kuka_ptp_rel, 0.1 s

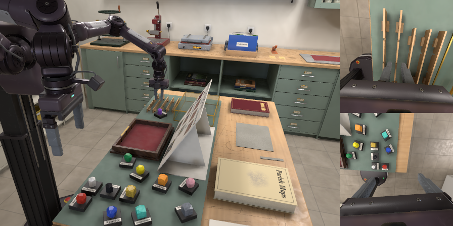R joints 0 135 -7 104 -71 42 108, 389 -475 345, 0 0 -100, 0 -100 0, 110. L joints 98 60 -126 79 -63 9 11, 491 439 58, 0 0 -100, 99 -16 0, 24. Torso joints 817. Base. Camera 668 -970 673, -7 89 -45, 100 9 2

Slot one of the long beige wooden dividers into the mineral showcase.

R: PTP_REL {A1 0.02, A2 -0.05, A3 -0.05, A4 0.02, A5 0.02, A6 -0.05, A7 -0.01}
L: PTP_REL {A1 -1.23, A2 -0.52, A3 0.00, A4 -0.71, A5 1.10, A6 -0.04, A7 0.05}
